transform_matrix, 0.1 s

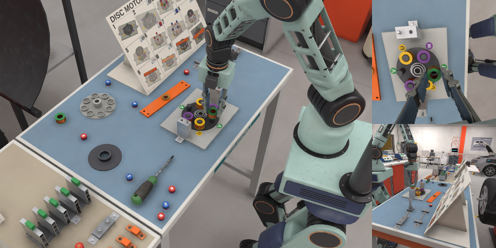R 362 -75 75, 0 0 -100, -100 5 0, 33. Base. Camera 122 829 1039, 23 -63 -75, -94 -35 1
matrix: -0.052 -0.999 0.004 0.362 -0.999 0.052 0.003 -0.075 -0.003 -0.004 -1.000 0.075; gripper: 0.033
base: 0.000 0.000 0.000

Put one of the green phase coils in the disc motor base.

matrix: -0.051 -0.999 0.004 0.362 -0.999 0.051 0.003 -0.075 -0.003 -0.004 -1.000 0.071; gripper: 0.023
